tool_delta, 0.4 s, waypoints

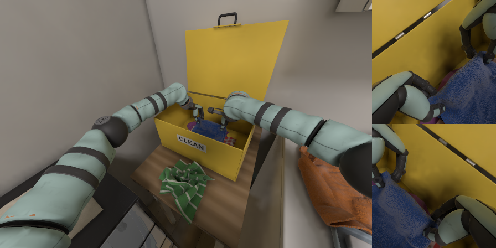R 132 395 447, -24 97 2, 43 9 90, 8, tips 14 31 104, 18 51 105, 3 53 105. L 29 395 514, 10 97 -22, -66 -10 -74, 7, tips 14 -31 104, 18 -51 105, 3 -50 105. Base. Head 20 22. Camera 474, -6 62 78, 99 10 0

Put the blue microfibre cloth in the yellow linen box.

R499504498498499500520t499487501i500507501m500506500 L499496499503499500520t498512501i500492500m501492500 B500500500 E500500
